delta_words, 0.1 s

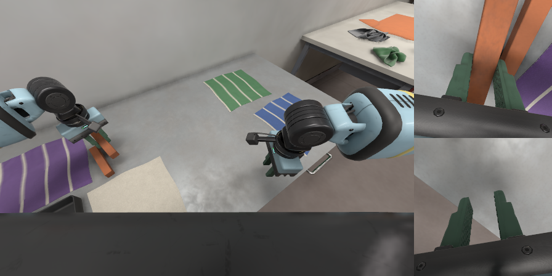R 193 422 181, 0 100 -1, 0 1 100, 27. L -382 439 290, -1 100 0, -65 0 -76, 25. Base. Head 0 55. Camera 1311, 0 82 57, 100 0 0

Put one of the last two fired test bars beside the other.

R right 0 L right 9 down 9 near 10 cw 3 tipright 1 close 25 B500500500 E500500
